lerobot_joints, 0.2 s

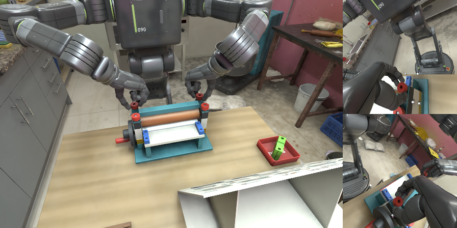R joints 96 38 -98 82 131 -75 -77, 462 -125 1061, 0 0 -100, -41 91 0, 22, tips 15 30 124, 24 67 125, 6 67 125, -10 40 60, -22 39 54. L joints 93 23 -94 65 129 -97 -103, 466 98 1060, 0 0 -100, 83 55 0, 22, tips 16 -30 123, 24 -67 125, 6 -66 125, -9 -40 58, -22 -40 53. Torso joints 372. Base. Camera 966 -113 1429, -75 17 -64, 23 97 -1
{"right_j1.pos": 96.1, "right_j2.pos": 37.5, "right_j3.pos": -98.5, "right_j4.pos": 81.5, "right_j5.pos": 131.3, "right_j6.pos": -75.0, "right_j7.pos": -77.2, "right_grip.pos": 23, "right_thumb_x.pos": 15.0, "right_thumb_y.pos": 29.9, "right_thumb_z.pos": 123.6, "right_index_x.pos": 23.8, "right_index_y.pos": 67.2, "right_index_z.pos": 125.3, "right_middle_x.pos": 6.4, "right_middle_y.pos": 67.3, "right_middle_z.pos": 124.7, "right_ring_x.pos": -10.0, "right_ring_y.pos": 40.4, "right_ring_z.pos": 59.8, "right_little_x.pos": -21.9, "right_little_y.pos": 39.4, "right_little_z.pos": 54.0, "left_j1.pos": 92.7, "left_j2.pos": 22.8, "left_j3.pos": -94.1, "left_j4.pos": 65.0, "left_j5.pos": 129.1, "left_j6.pos": -97.1, "left_j7.pos": -102.8, "left_grip.pos": 23, "left_thumb_x.pos": 16.3, "left_thumb_y.pos": -29.7, "left_thumb_z.pos": 123.5, "left_index_x.pos": 24.2, "left_index_y.pos": -67.0, "left_index_z.pos": 124.9, "left_middle_x.pos": 6.2, "left_middle_y.pos": -66.1, "left_middle_z.pos": 124.5, "left_ring_x.pos": -9.4, "left_ring_y.pos": -40.5, "left_ring_z.pos": 58.0, "left_little_x.pos": -21.5, "left_little_y.pos": -40.3, "left_little_z.pos": 52.9, "t1.pos": 371.6, "forward.pos": 0.0, "left.pos": 0.0, "turn_left.pos": 0.0}

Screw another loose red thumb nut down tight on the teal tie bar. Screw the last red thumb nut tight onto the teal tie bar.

{"right_j1.pos": 94.8, "right_j2.pos": 29.0, "right_j3.pos": -97.4, "right_j4.pos": 70.5, "right_j5.pos": 132.2, "right_j6.pos": -92.2, "right_j7.pos": -99.2, "right_grip.pos": 23, "right_thumb_x.pos": 14.7, "right_thumb_y.pos": 29.8, "right_thumb_z.pos": 123.8, "right_index_x.pos": 23.7, "right_index_y.pos": 66.1, "right_index_z.pos": 124.3, "right_middle_x.pos": 6.4, "right_middle_y.pos": 67.0, "right_middle_z.pos": 124.7, "right_ring_x.pos": -10.1, "right_ring_y.pos": 40.4, "right_ring_z.pos": 59.9, "right_little_x.pos": -21.5, "right_little_y.pos": 39.2, "right_little_z.pos": 53.5, "left_j1.pos": 93.5, "left_j2.pos": 31.9, "left_j3.pos": -94.7, "left_j4.pos": 76.8, "left_j5.pos": 129.7, "left_j6.pos": -80.1, "left_j7.pos": -80.3, "left_grip.pos": 22, "left_thumb_x.pos": 16.8, "left_thumb_y.pos": -30.7, "left_thumb_z.pos": 123.2, "left_index_x.pos": 24.2, "left_index_y.pos": -66.9, "left_index_z.pos": 124.8, "left_middle_x.pos": 6.2, "left_middle_y.pos": -66.2, "left_middle_z.pos": 124.5, "left_ring_x.pos": -9.5, "left_ring_y.pos": -40.5, "left_ring_z.pos": 58.0, "left_little_x.pos": -21.3, "left_little_y.pos": -40.3, "left_little_z.pos": 53.0, "t1.pos": 371.5, "forward.pos": 0.0, "left.pos": -0.1, "turn_left.pos": 0.0}
